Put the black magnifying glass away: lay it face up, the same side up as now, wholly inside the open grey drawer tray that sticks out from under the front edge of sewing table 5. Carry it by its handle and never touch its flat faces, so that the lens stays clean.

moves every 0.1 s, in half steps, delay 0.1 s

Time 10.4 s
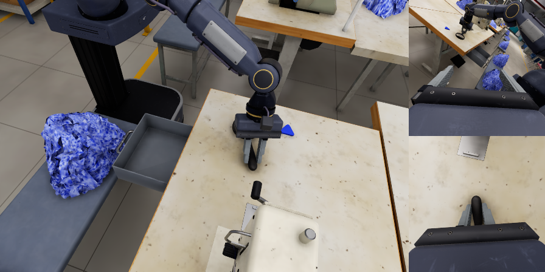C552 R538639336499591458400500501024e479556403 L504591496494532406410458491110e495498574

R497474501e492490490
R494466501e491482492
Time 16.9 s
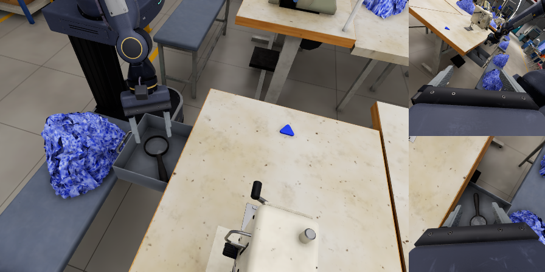C552 R472629348511591459404500473070e444507402 L504591496494532406410458491110e496498574

hold
hold
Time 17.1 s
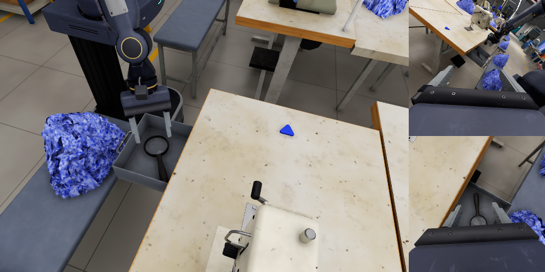C552 R472629348511591459404500473070e444507402 L504591496494532406410458491110e496498574

hold
hold
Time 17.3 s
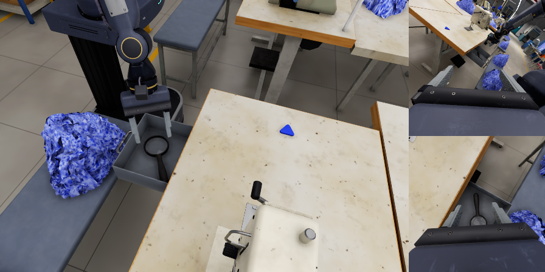C552 R472629348511591459404500473070e444507402 L504591496494532406410458491110e496498574

done
